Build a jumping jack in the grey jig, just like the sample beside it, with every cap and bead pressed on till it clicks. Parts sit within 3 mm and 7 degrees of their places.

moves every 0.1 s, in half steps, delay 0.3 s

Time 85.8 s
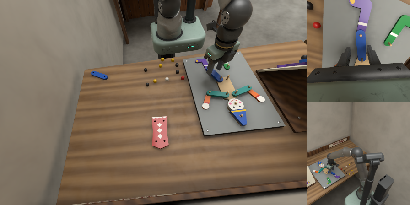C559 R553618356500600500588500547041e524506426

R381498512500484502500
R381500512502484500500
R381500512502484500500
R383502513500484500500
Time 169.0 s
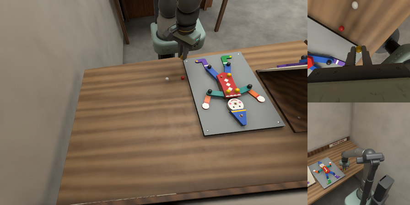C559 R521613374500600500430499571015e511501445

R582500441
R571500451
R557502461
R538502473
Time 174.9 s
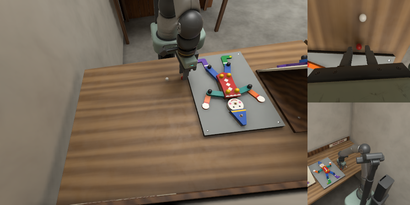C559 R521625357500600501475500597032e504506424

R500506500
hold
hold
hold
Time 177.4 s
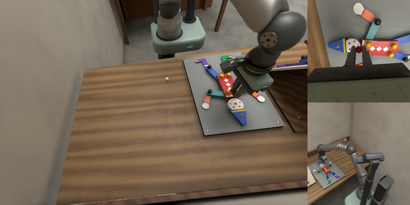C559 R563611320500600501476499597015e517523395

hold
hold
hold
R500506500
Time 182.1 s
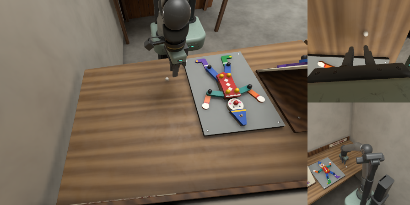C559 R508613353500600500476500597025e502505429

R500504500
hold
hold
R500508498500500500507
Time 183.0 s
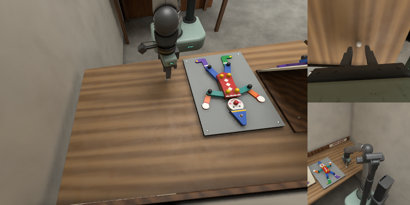C559 R503620357500600500476500597032e500505428

R500518500
R500510500
R500504500
R500502500
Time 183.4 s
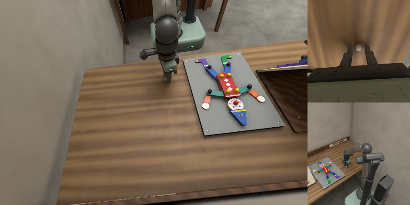C559 R503627357500600500476500597032e499507423

hold
hold
R500500500500500500468
hold
hold
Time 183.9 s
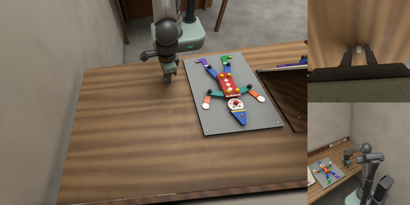C559 R503628357500600500476500597032e498508422

hold
R500494500
R500482500
R505464495
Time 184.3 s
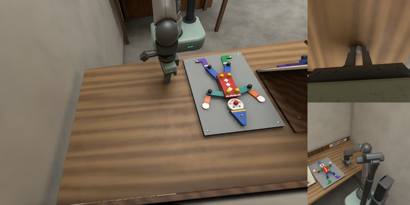C559 R503628357500600500476500597015e498508422

R515446487
R534440474
R556444454
R574458438
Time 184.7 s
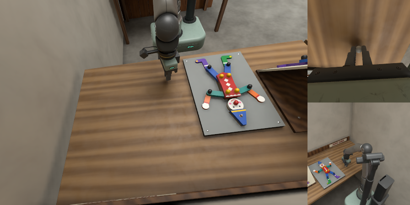C559 R504622356500600500476500597015e499506425

R584476429
R588490428
R588498428
R588502428e515540426
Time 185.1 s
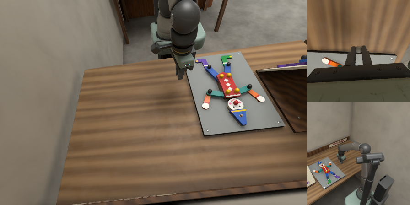C559 R518611345500600501476499597015e502507423

R589502426
R589500426
R590502429
R584506431
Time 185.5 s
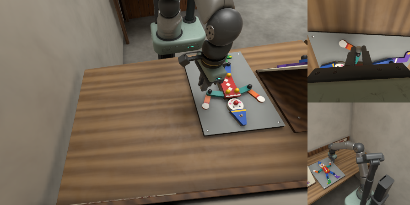C559 R538611329500600501476499597015e506514407

R576506436
R566510446
R551516460
R532518474
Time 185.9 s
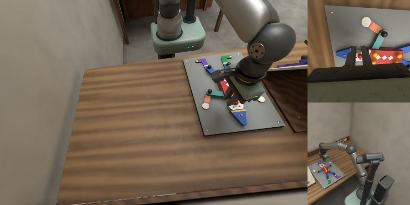C559 R557611313500600501476499597015e515526391

R515518487
R505514495
hold
hold
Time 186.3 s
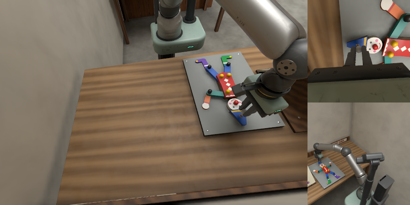C559 R567615306500600501476499597015e523537383

hold
R500508500
R500514500
R500518500
R500518502
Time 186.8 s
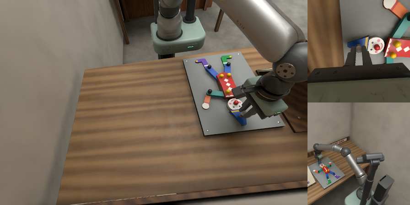C559 R567616305500600500476500597015e523538382

R500512500
hold
R500502500
hold
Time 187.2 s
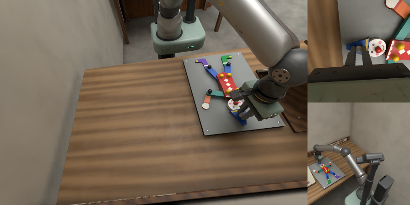C559 R567620305500600500476500597015e523539381

R500502500500500500510
hold
R500498500
R500486498
R501476496
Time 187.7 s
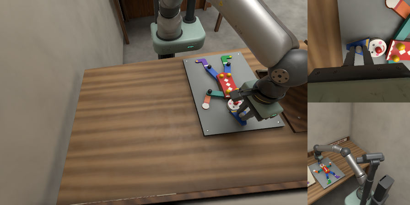C559 R567620305500600500476500597025e523539381

R503480484
R505492476
R504506480
R502512492
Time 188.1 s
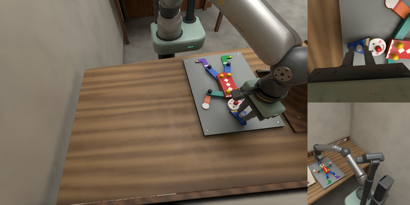C559 R567617305500600500476500597025e523539381

R500516498
R500524498
R500530498
R500534498
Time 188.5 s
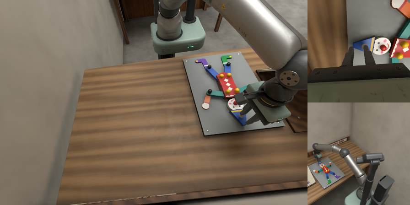C559 R568617301500600500476500597025e525542379

R500534498
hold
hold
R500514498
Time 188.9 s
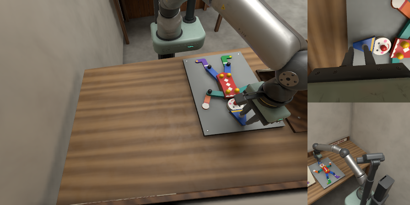C559 R568617301500600500476500597025e525543379

R498496500
R488476500
R478460499
R484472501
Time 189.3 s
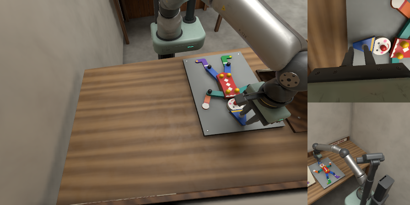C559 R568617301500600502476499597025e525543379

R494492501
hold
hold
R500488500500500500540
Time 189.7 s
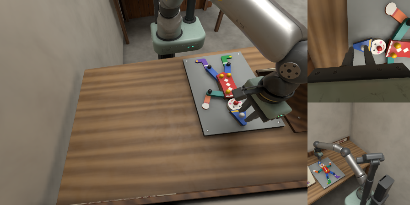C559 R565612301500600500476500597025e523540380

R492478500500500500540
R467472503500500500540
R436472503500500500540
R409478506500500500534
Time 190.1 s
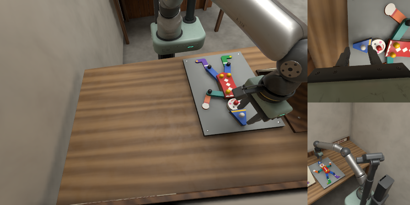C559 R564610301500600500476500597060e523539381

R392488508
R384494509
R384496509
R384500509
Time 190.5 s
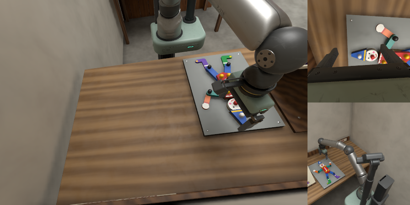C559 R548605302500600500476500597110e516534384

R384500509
R384500509
R384498509
R384500509
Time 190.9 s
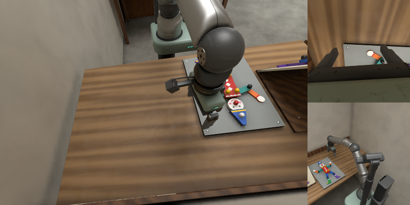C559 R522604304500600500476500597110e503528390

R386500507
R399500506
R417500505
R442500504
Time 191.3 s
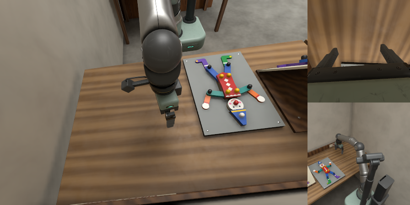C559 R496604306500600500476500597110e492526394

R465502503
R484502501
R496500501
hold
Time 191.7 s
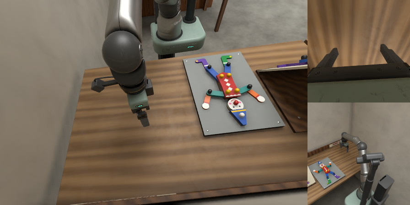C559 R480604307500600500476500597110e485527395

hold
hold
hold
hold
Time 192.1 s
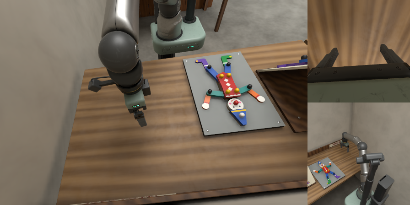C559 R479604307500600500476500597110e484527395

hold
hold
hold
hold
